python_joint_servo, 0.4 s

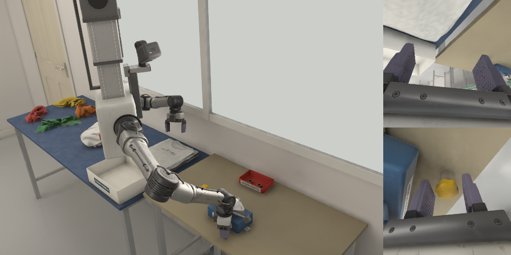R joints 69 82 -104 100 80 -57 -132, 379 -531 41, 0 0 -100, -45 -90 0, 46. L joints 33 57 -39 136 85 -95 117, 326 221 190, -13 -32 -94, 79 -61 9, 94. Torso joints 426. Base. Camera -3 -1705 1173, 19 87 -45, 97 -25 -6
right.servo_j([1.204, 1.425, -1.807, 1.739, 1.394, -0.989, -2.307])
right.gripper.move(0.046)
left.servo_j([0.568, 1.001, -0.682, 2.376, 1.481, -1.651, 2.043])
left.gripper.move(0.094)
torso.move(0.426)
base.move(0.000, 0.000, 0.000)

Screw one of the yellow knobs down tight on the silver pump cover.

right.gripper.move(0.020)
